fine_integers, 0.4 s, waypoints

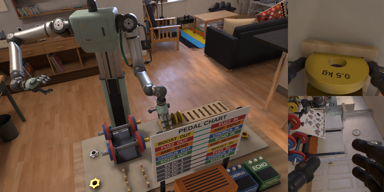R 440 -276 370, 18 98 4, -1 -4 100, 45, tips 0 -32 145, 23 31 146, 0 31 146, -23 31 147. L 487 419 58, 8 2 -100, -94 -33 -8, 82, tips 0 52 145, 23 -99 132, 0 -47 147, -23 -98 133. Base. Camera 1453 372 980, -81 -5 -59, -1 100 -8
43977,-27626,37004,1890,20805,21598,4490,0,-3197,14511,2303,3079,14608,0,3063,14626,-2303,3054,14653,48668,41869,5794,-25051,17838,-777,8157,0,5186,14523,2303,-9912,13227,0,-4742,14668,-2303,-9835,13289,0,0,0

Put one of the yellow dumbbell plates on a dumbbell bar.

44025,-27621,36984,1898,20803,21606,4557,0,-3236,14517,2303,3086,14602,0,3071,14620,-2303,3050,14650,48721,41863,5502,-25054,17844,-772,6332,0,2535,14327,2303,-9440,13612,0,-659,13862,-2303,-9196,13812,2,-6,-4
